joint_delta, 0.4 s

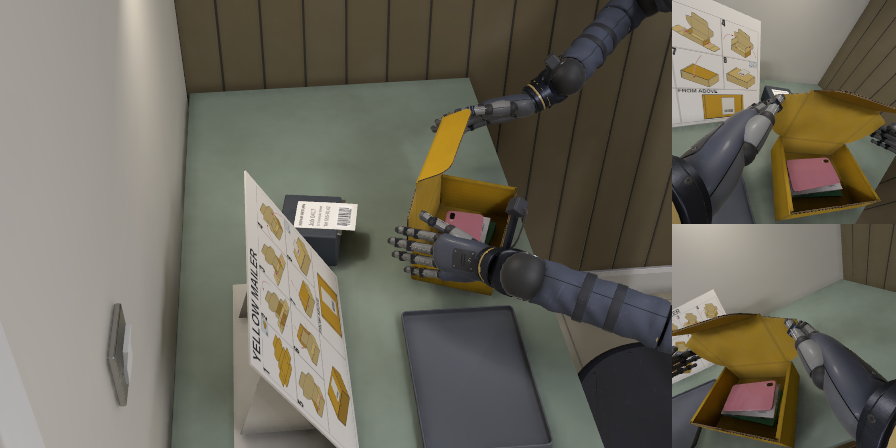R joints 43 47 -76 113 -3 -33 134, 523 -38 940, 20 83 -52, 97 -23 0, 29, tips 53 105 74, 26 145 95, 5 154 102, -18 145 97, -40 123 85. L joints 8 46 -12 97 91 -41 19, 544 235 941, 6 -85 -53, -100 -7 0, 29, tips 56 -104 75, 25 -142 99, 4 -153 102, -18 -145 98, -40 -123 86. Torso joints 755. Base. Camera 480 1451 2017, 17 -74 -65, -98 -21 -1

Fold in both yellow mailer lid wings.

R443452521544418354544499t500500500i502498503m500500500r500499500l500500500 L425512503601326592697499t500500500i503498497m500501501r500500500l500500500
